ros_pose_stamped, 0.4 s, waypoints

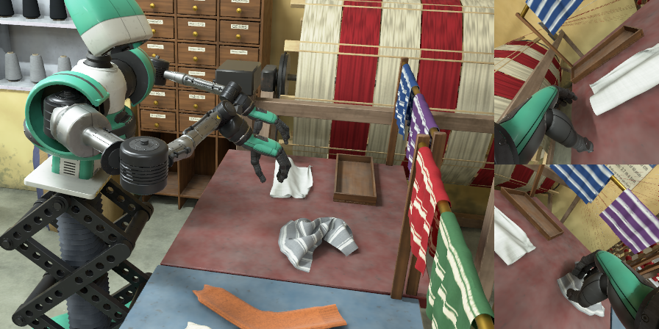R 530 -55 937, 18 3 -98, 97 16 18, 28, tips 15 25 125, 21 68 125, 4 68 125, -13 69 122, -27 71 109. L 512 371 875, 20 9 -98, -97 -9 -21, 90, tips 15 6 124, 21 -99 126, 4 -99 125, -13 -100 122, -28 -97 106. Base. Camera 563 -1357 1513, -7 92 -39, 100 9 3
right_pose: {position: {x: 0.5302, y: -0.0545, z: 0.9369}, orientation: {x: 0.644, y: 0.760, z: 0.068, w: 0.058}}
right_gripper: {position: 0.0282}
right_thumb: {thumb_x: 0.0148, thumb_y: 0.0248, thumb_z: 0.1249}
right_index: {index_x: 0.0212, index_y: 0.0679, index_z: 0.1250}
right_middle: {middle_x: 0.0037, middle_y: 0.0682, middle_z: 0.1250}
right_ring: {ring_x: -0.0127, ring_y: 0.0686, ring_z: 0.1216}
right_little: {little_x: -0.0274, little_y: 0.0708, little_z: 0.1091}
left_pose: {position: {x: 0.5122, y: 0.3709, z: 0.8746}, orientation: {x: -0.736, y: 0.669, z: -0.042, w: 0.101}}
left_gripper: {position: 0.0902}
left_thumb: {thumb_x: 0.0150, thumb_y: 0.0060, thumb_z: 0.1244}
left_index: {index_x: 0.0210, index_y: -0.0993, index_z: 0.1256}
left_middle: {middle_x: 0.0039, middle_y: -0.0992, middle_z: 0.1254}
left_ring: {ring_x: -0.0127, ring_y: -0.0997, ring_z: 0.1216}
left_little: {little_x: -0.0275, little_y: -0.0969, little_z: 0.1061}
base: {forward: 0.0000, left: 0.0000, turn_left: 0.000}

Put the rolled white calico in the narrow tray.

right_pose: {position: {x: 0.5303, y: -0.0547, z: 0.9361}, orientation: {x: 0.644, y: 0.760, z: 0.068, w: 0.058}}
right_gripper: {position: 0.0285}
right_thumb: {thumb_x: 0.0150, thumb_y: 0.0249, thumb_z: 0.1249}
right_middle: {middle_x: 0.0037, middle_y: 0.0683, middle_z: 0.1250}
right_little: {little_x: -0.0270, little_y: 0.0713, little_z: 0.1095}
left_pose: {position: {x: 0.5346, y: 0.2466, z: 0.8987}, orientation: {x: -0.693, y: 0.702, z: -0.115, w: 0.117}}
left_gripper: {position: 0.0897}
left_thumb: {thumb_x: 0.0151, thumb_y: 0.0062, thumb_z: 0.1244}
left_middle: {middle_x: 0.0040, middle_y: -0.0994, middle_z: 0.1254}
left_ring: {ring_x: -0.0127, ring_y: -0.1000, ring_z: 0.1221}
left_little: {little_x: -0.0276, little_y: -0.1000, little_z: 0.1044}
base: {forward: 0.0000, left: -0.0001, turn_left: 0.000}
